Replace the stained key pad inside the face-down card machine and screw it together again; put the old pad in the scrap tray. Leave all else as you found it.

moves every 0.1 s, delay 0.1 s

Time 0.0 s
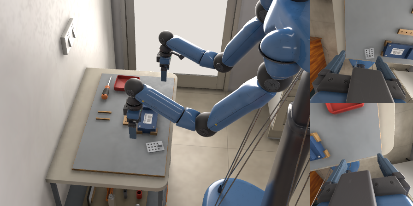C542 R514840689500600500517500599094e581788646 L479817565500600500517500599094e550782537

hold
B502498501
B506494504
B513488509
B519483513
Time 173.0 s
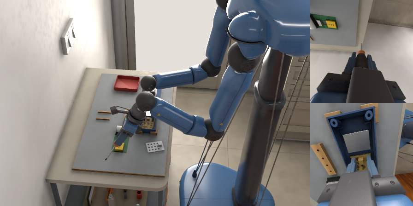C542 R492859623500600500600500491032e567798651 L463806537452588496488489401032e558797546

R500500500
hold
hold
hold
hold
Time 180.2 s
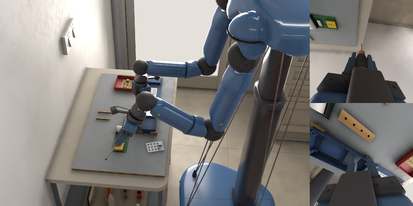C542 R485851637500600500423499564032e563798652 L463806537452588496488489401032e558797546

R510500474500467499500
R510499474499468500500
R510499474499468500500
R510500473500467500500
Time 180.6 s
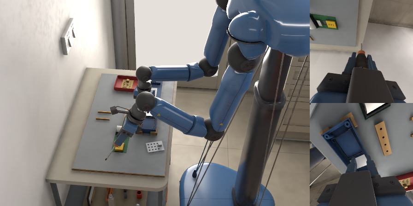C542 R489851626500600500402500518032e565798651 L463806537452588496488489401032e558797546

R510500473500467500500
R510500474499468500500
R510500474499468500500
R510499474500468500500
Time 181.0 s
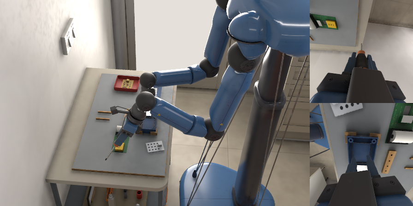C542 R493851614500600500405500468032e565798649 L463806537452588496488489401032e558797546

R510499473500467500500
R510500473500467500500
R510500474499468500500
R510499474499468500500
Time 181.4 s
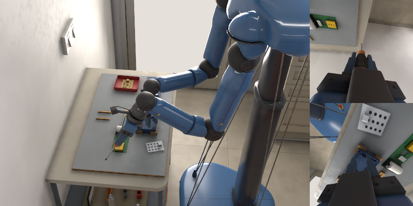C542 R498851602500600500433500426032e564797646 L463806537452588496488489401032e558797546

R510499474500468500500
R510500474500468500500
R510500473500467499500
R509499473500467500500
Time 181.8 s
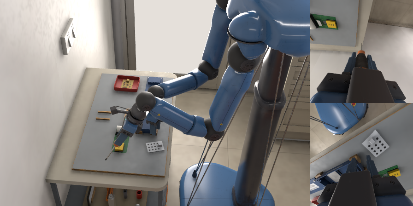C542 R501851591500600500471500404032e562796642 L463806537452588496488489401032e558797546

R510500475500469500500
R508501479499474500500
R505504486499483500500
R503505493500491500500
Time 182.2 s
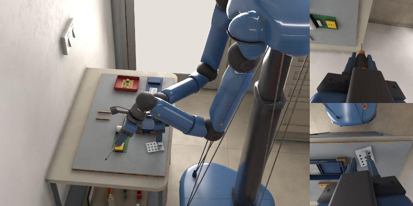C542 R505851581500600500514500401032e561796638 L463806537452588496488489401032e558797546

hold
hold
hold
hold
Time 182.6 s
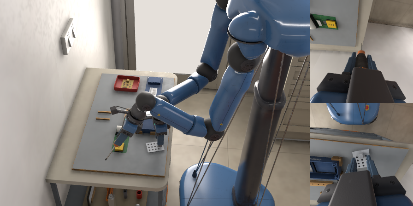C542 R505852580500600500519500402032e561795637 L463806537452588496488489401032e558797546

hold
R500508500
R500516501
R500518501
R501516500
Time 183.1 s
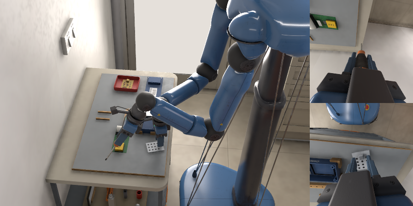C542 R505857580500600500519500402032e561795637 L463806537452588496488489401032e558797546

R501509500
hold
hold
R500499500499500500468
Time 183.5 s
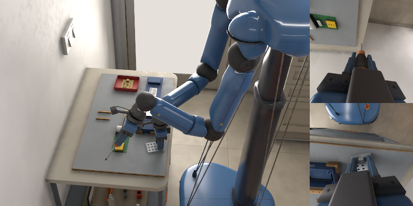C542 R506860580500600500519500402032e561795637 L463806537452588496488489401032e558797546

hold
hold
hold
hold
